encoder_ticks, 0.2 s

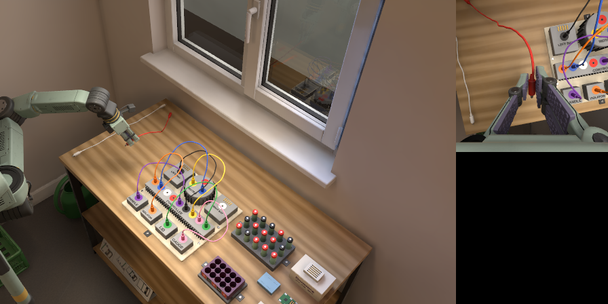R joints -67 101 67 118 84 88 -44, 704 23 992, 38 -8 -92, -19 -98 0, 12. Torso joints 615. Base. Camera 74 -1058 2170, 52 47 -71, 71 -71 4
1285,3198,2806,3396,3009,3051,1550,12,615,0,0,2048

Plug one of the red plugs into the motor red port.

1347,3221,2798,3379,3037,3018,1523,10,615,0,0,2048
